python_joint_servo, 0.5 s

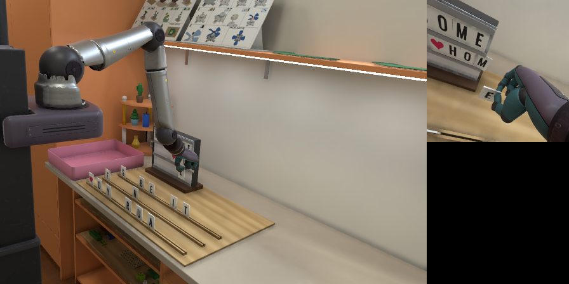R joints -14 74 -10 99 -11 -38 36, 577 86 144, 11 23 -97, 99 -9 9, 0, tips 18 38 106, 19 52 108, 7 45 63, -10 43 56, -22 42 51. Torso joints 962. Base. Camera -298 -1041 696, 64 71 -28, 75 -65 8
arm.servo_j([-0.241, 1.289, -0.172, 1.733, -0.192, -0.661, 0.622])
arm.gripper.move(0.000)
arm.move_thumb(0.018, 0.038, 0.106)
arm.move_index(0.019, 0.052, 0.108)
arm.move_middle(0.007, 0.045, 0.063)
arm.move_ring(-0.010, 0.043, 0.056)
arm.move_little(-0.022, 0.042, 0.051)
torso.move(0.962)
base.move(0.000, 0.000, 0.000)

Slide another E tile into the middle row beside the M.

arm.servo_j([-0.143, 1.333, -0.116, 1.437, -0.325, -0.425, 0.675])
arm.move_thumb(0.020, 0.053, 0.096)
arm.move_index(0.023, 0.038, 0.097)
arm.move_ring(-0.010, 0.043, 0.055)
arm.move_little(-0.021, 0.042, 0.051)
